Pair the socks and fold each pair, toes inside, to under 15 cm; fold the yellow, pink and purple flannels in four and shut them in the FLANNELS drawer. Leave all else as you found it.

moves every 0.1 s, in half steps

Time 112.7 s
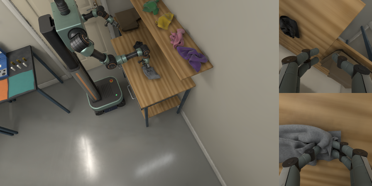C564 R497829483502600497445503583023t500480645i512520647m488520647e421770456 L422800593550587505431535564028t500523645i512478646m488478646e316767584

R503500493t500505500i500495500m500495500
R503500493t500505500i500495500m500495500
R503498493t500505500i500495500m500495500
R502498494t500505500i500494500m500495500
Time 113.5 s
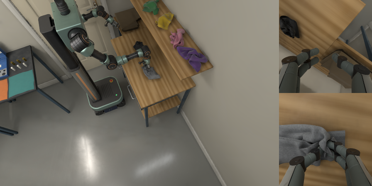C564 R498829481502600497445503583001t500491646i512509648m488509647e423770454 L422800593550587505431535564028t500523645i512478646m488478646e316767584

Rt500505500i500493499m500494500
R499498497t500506500i500492499m500493500
Rt500502499m500492499
Rt500512495i500490496m500490496
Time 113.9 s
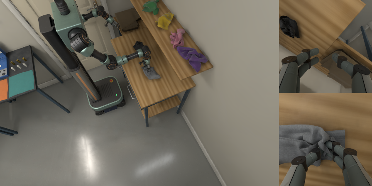C564 R498829481502600497445503583000t500490647i512506649m488507649e423770454 L422800593550587505431535564028t500523645i512478646m488478646e316767584

Rt500521489i500483491m500483491
Rt500528484i500479488m500479488
Rt500527485
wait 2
R499496497
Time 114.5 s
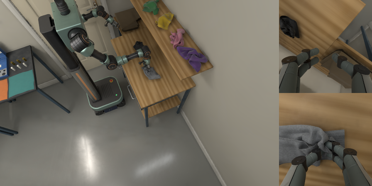C564 R498829481502600497445503583000t500492647i512505648m488506648e423770454 L422800593550587505431535564028t500523645i512478646m488478646e316767584

R506482490501500496500
R512468481502500494500
R513462477503500493500
R514464475503500493500
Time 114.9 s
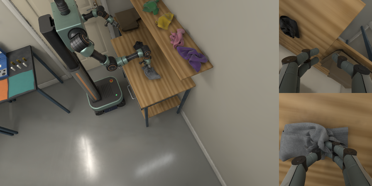C564 R501823477506600499445504583000t500492647i512505648m488506648e423770451 L422800593550587505431535564028t500523645i512478646m488478646e316767584

R520472471506500496500
R525484464511500500500
R527490463513500501500
R527494463513500501500
